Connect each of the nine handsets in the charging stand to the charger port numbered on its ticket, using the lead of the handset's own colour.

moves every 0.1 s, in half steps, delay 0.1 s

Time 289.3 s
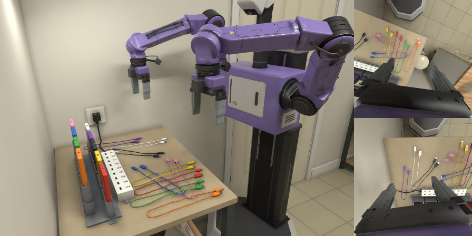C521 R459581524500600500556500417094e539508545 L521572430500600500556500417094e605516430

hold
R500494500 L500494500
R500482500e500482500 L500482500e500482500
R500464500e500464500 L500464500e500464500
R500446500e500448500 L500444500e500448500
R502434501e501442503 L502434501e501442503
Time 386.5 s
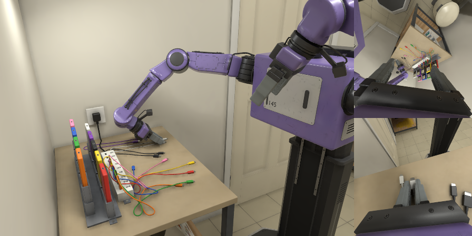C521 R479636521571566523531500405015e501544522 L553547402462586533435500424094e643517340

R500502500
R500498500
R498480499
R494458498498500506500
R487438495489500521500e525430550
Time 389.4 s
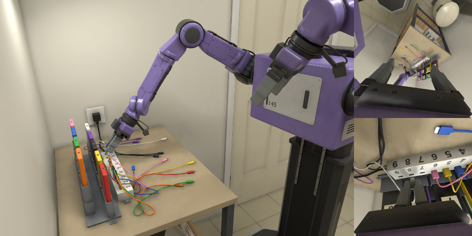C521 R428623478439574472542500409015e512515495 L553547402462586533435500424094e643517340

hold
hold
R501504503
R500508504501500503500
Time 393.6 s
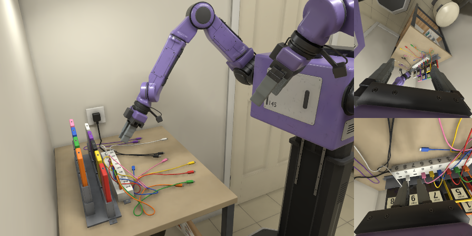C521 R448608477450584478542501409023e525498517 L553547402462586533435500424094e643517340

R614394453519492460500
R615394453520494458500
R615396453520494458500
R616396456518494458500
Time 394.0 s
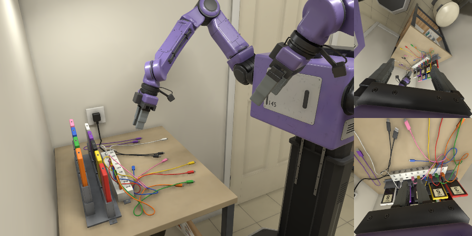C521 R465591470469594487545502411023e533494529 L553547402462586533435500424094e643517340

R616396458518494458500e534476491
R616394458518494458500e532476481
R611398458517494459500e529476473
R583422468512496471500e519482476
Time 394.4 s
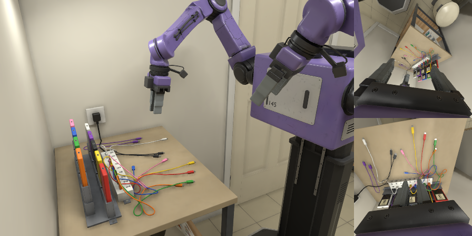C521 R484575464491599496547501412023e539490527 L553547402462586533435500424094e643517340

R549456482508498482500
R520482493
hold
hold
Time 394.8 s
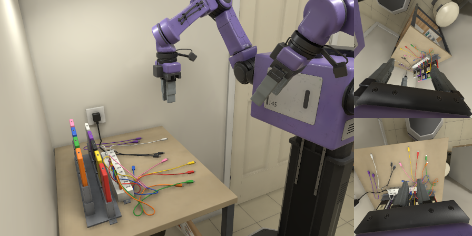C521 R492567461501600501549500413023e540489525 L553547402462586533435500424094e643517340

hold
B500500504
B500500517
R501500498 B500500536
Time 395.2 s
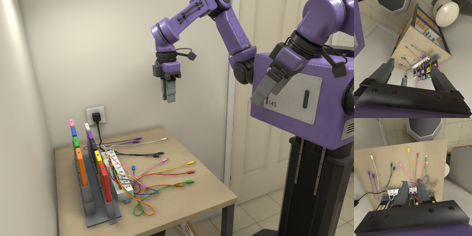C521 R492567460501600501549500413023e539489523 L553547402462586533435500424094e646517341

B500500551
R503500495 L504500495 B500500557
B500500553
B500500540
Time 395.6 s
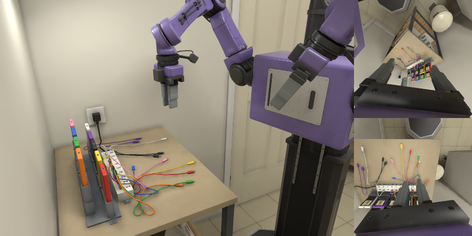C521 R494567441501600501562500421023e531489510 L564547393457586527447500415094e665517347

L498500503 B500500521
R497500505
L495500504
hold
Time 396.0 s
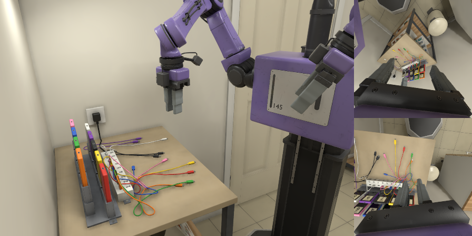C521 R496567434501600501566500425023e529489507 L568547390456586524452500412094e669517348

hold
hold
E496500
E476500
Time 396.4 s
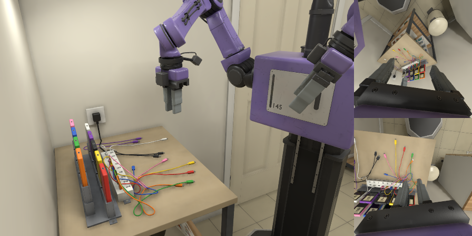C521 R496567434501600501566500425023e529489507 L568547390456586524452500412094e669517348

E446500
E420500
E411500
E426500
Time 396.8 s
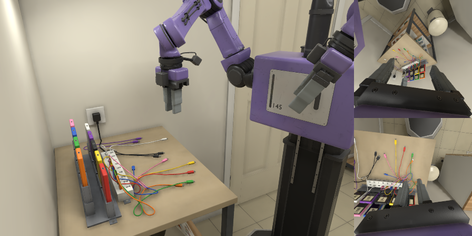C521 R496567434501600501566500425023e529489507 L567547390456586524452500412094e669517348

hold
hold
hold
hold
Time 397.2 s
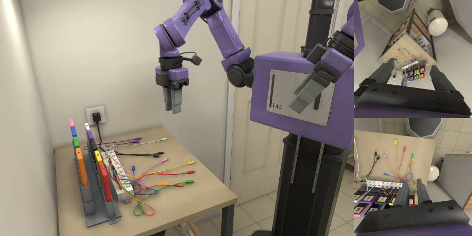C521 R496567434501600501566500425023e529489507 L568547390456586524452500412094e669517348

hold
hold
hold
R482520533501476494504
R464540565500450488500
